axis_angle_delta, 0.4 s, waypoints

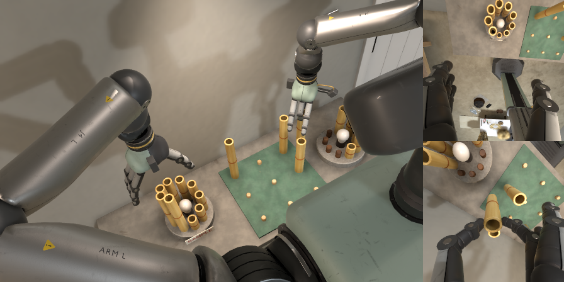R 575 -229 1082, 0 1 -100, -65 76 1, 25, tips 0 -23 145, 23 84 143, 0 20 146, -23 80 144. L 438 284 1293, 0 0 -100, 0 -100 0, 126, tips 0 76 145, 23 -74 147, 0 -74 147, -23 -74 147. Base. Camera -39 272 1953, 60 -17 -78, -44 -89 -15

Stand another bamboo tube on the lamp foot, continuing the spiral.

right position: 0.4 -8.9 -1.2; rotation: -0.39 0.35 -0.85 0.4; gripper: 1.1; thumb: 0.0 1.6 -0.6; index: 0.0 0.1 -0.1; middle: 0.0 -2.4 -1.0; ring: 0.0 -0.2 0.1
left position: 0.0 0.0 0.0; rotation: 0.66 -0.75 -0.01 0.1
base: 0.0 0.0 0.0
